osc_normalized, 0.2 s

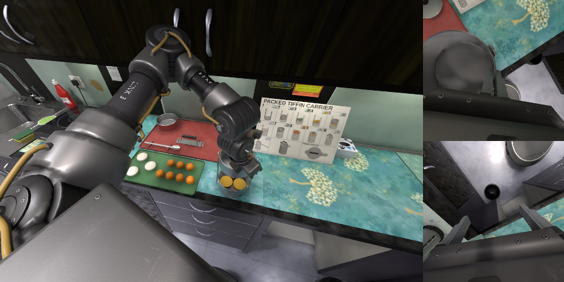R 355 -524 327, 0 0 -100, 0 100 0, 110. L 472 107 197, 39 -18 -90, -43 -90 0, 4. Base. Head 33 44. Camera 120 44 664, 61 39 -69, 54 -84 0

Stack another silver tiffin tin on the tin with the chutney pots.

[0.000, 0.000, 0.000, 0.000, 0.000, 0.000, -1.00, -0.001, 0.000, -0.201, 0.000, 0.000, 0.000, 1.00, 0.000, 0.000, 0.000, 0.000, 0.000]
